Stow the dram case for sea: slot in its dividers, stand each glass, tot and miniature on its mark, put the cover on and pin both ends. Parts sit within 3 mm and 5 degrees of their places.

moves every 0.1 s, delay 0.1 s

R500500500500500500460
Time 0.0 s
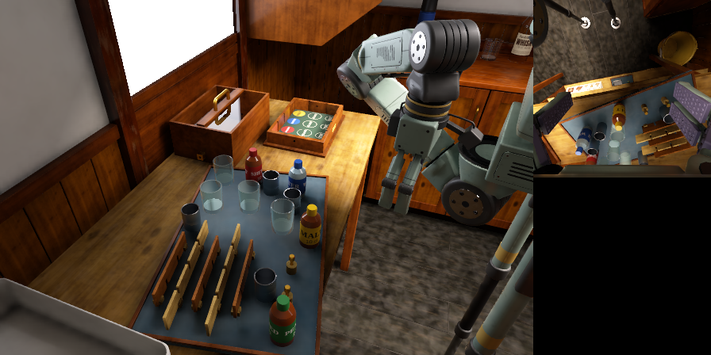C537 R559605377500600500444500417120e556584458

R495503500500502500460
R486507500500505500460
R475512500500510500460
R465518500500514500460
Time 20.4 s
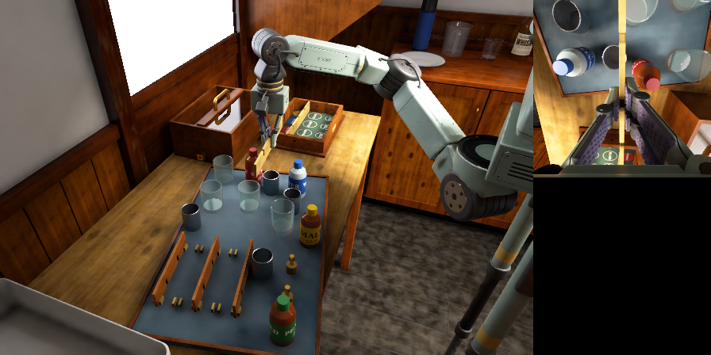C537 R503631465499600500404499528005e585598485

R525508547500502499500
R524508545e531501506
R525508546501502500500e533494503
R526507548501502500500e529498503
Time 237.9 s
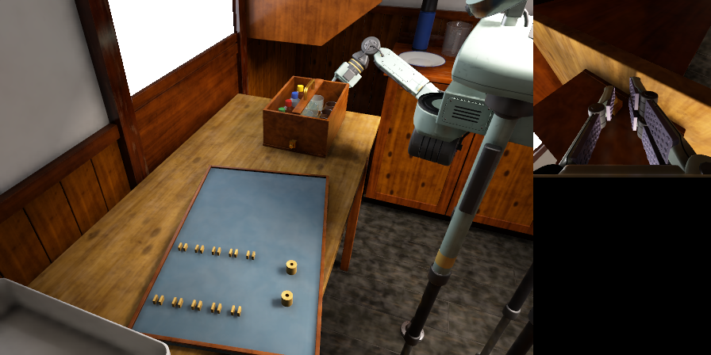C537 R557659585434571474575559470019e653649537

hold
R502500502
R505498505500499499540
R512494507500500500540
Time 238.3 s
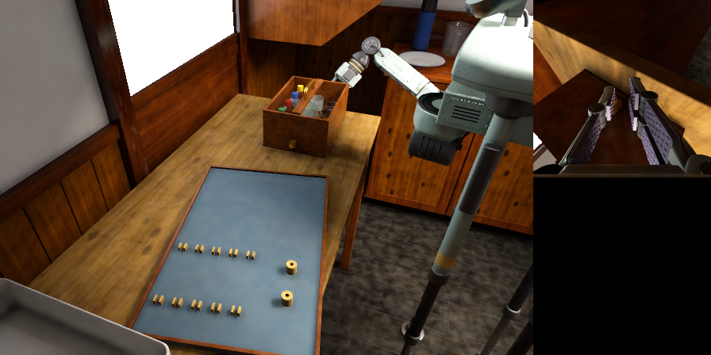C537 R558659586435571474575559471019e652649537

R519489506500500500540
R529483503500500500536
R534478499
R536477497
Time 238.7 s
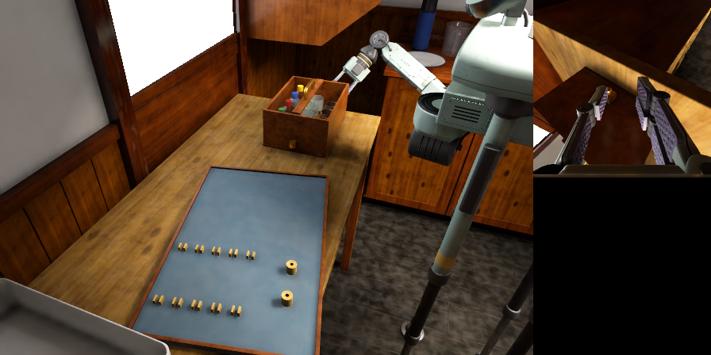C537 R569652587434571474575559470048e657645535

R534478496
R527483497
R519488498
R509494499
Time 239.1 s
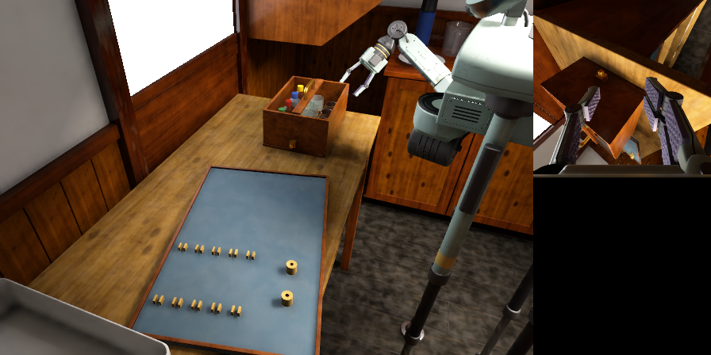C537 R580645586434571474575559471059e662642532

hold
hold
hold
hold
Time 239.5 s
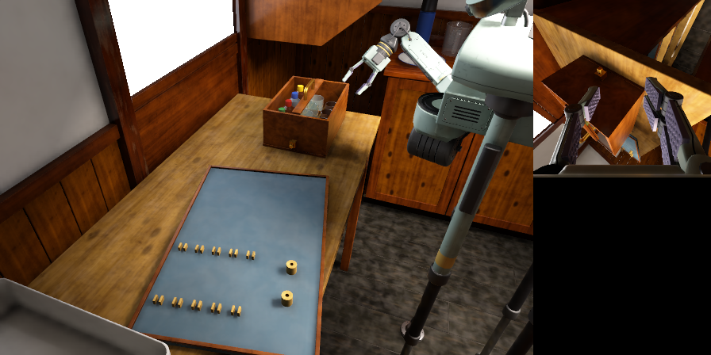C537 R582644585434571474575559471059e663642532

hold
hold
hold
hold
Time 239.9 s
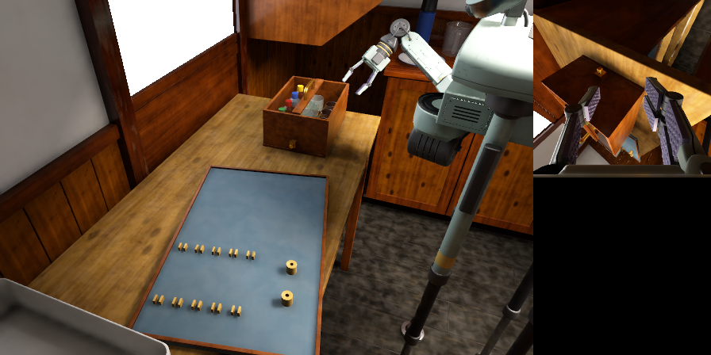C537 R582644585434571474575559471059e663642532

hold
hold
hold
hold
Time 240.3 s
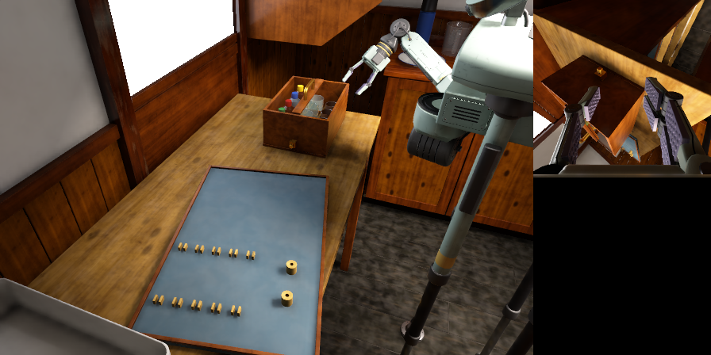C537 R582644585434571474575559471059e663642532

done
